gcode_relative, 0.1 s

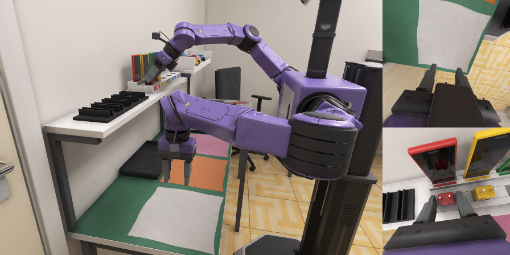R 649 -24 1107, 66 -1 -75, -1 -100 0, 48. L 454 315 882, 1 0 -100, -100 2 -1, 48. Base. Camera 310 873 1254, 18 -92 -35, -98 -19 2

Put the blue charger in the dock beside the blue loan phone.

T1 G91 G1 X-9.6 Y-1.7 Z5.5
